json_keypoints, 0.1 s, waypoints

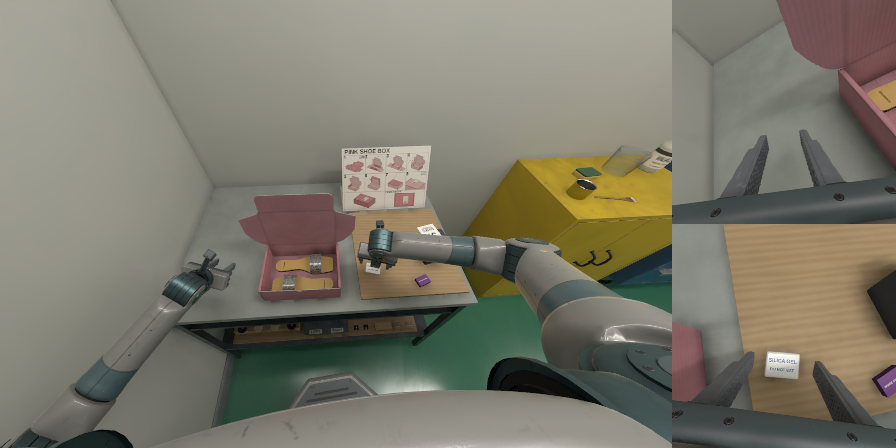R 551 -224 59, 28 -13 -95, -40 -92 1, 91. L 597 336 108, 70 1 -72, -27 -92 -28, 49. Base. Head -8 50. Camera 131 -10 834, 63 -9 -77, -14 -99 0
{"right": {"points": [517.7, -208.6, 173.4, 573.3, -173.1, 58.8, 529.1, -274.7, 59.5]}, "left": {"points": [512.9, 335.5, 193.9, 587.1, 304.5, 98.4, 606.0, 368.0, 117.3]}, "base": [0.0, 0.0, 0.000], "head": [-0.141, 0.873]}

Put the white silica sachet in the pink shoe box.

{"right": {"points": [518.9, -208.2, 150.6, 574.2, -174.8, 36.1, 530.0, -272.9, 36.6]}, "left": {"points": [512.6, 336.2, 193.9, 587.2, 304.2, 99.0, 605.9, 368.0, 117.1]}, "base": [-0.3, -0.1, 0.000]}
